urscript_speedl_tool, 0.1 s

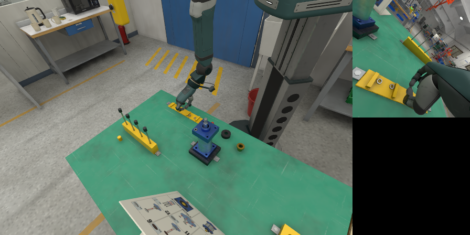R -27 613 639, -11 99 5, -86 -7 -50, 2, tips 18 34 106, 19 57 109, 7 45 64. Base. Camera 645, -8 72 69, 99 11 0

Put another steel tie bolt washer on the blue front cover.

speedl(in_tool([0.082, 0.021, -0.156, -0.03, 0.02, -0.19]), a=5)
rq_move(254)
set_thumb([0.000, 0.000, 0.000])
set_index([0.000, 0.000, 0.000])
set_middle([0.000, 0.000, 0.000])
set_base([0.000, 0.000, 0.00])
